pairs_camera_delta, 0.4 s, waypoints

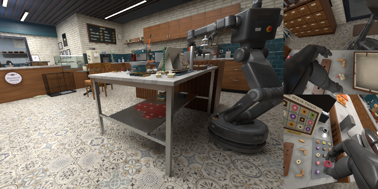R 928 -687 1642, 4 96 26, -39 -23 89, 17, tips 15 27 125, 24 59 126, 6 61 125, -10 43 56, -22 42 51. L 748 -480 1574, 1 100 3, -99 1 14, 91, tips 15 7 124, 24 -97 126, 6 -101 125, -10 -40 67, -21 -39 60. Base. Camera 934, -4 -96 -27

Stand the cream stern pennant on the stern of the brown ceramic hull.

R: position x=+0 y=+0 z=+0 grip=-15 thumb thumb_x=+1 thumb_y=+13 thumb_z=-3 index index_x=-1 index_y=-7 index_z=-2 middle middle_x=+0 middle_y=-5 middle_z=-2 ring ring_x=+0 ring_y=+0 ring_z=+0 little little_x=+0 little_y=+0 little_z=+0 | L: position x=+2 y=+50 z=+14 rotation rx=+0.0 ry=+0.5 rz=+0.1 grip=-35 thumb thumb_x=+0 thumb_y=-20 thumb_z=+0 index index_x=+0 index_y=+14 index_z=+0 middle middle_x=+0 middle_y=+20 middle_z=+0 ring ring_x=+0 ring_y=+0 ring_z=+0 little little_x=-1 little_y=+0 little_z=+1 | base forward=+0 left=+0 turn_left=+0.0
